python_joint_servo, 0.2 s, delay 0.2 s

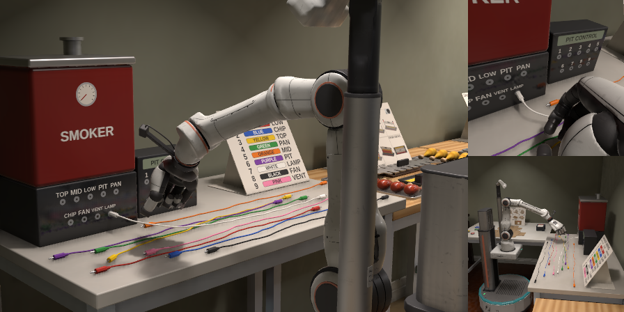R joints 0 -2 113 -26 30 61, 674 18 82, 33 37 -87, 71 -70 -3, 6, tips 24 47 155, 25 87 157, 9 62 105, -14 57 94, -31 56 85. Torso joints 349. Base. Camera -614 939 522, 71 -68 -18, -69 -72 0
arm.servo_j([-0.009, -0.041, 1.981, -0.447, 0.526, 1.069])
arm.gripper.move(0.006)
arm.move_thumb(0.024, 0.047, 0.155)
arm.move_index(0.025, 0.087, 0.157)
arm.move_middle(0.009, 0.062, 0.105)
arm.move_ring(-0.014, 0.057, 0.094)
arm.move_little(-0.031, 0.056, 0.085)
torso.move(0.349)
base.move(0.000, 0.000, 0.000)

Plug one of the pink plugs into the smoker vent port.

arm.servo_j([0.112, -0.070, 2.024, 0.188, 0.522, 0.241])
arm.move_middle(0.009, 0.062, 0.104)
arm.move_ring(-0.014, 0.058, 0.094)
arm.move_little(-0.030, 0.056, 0.085)
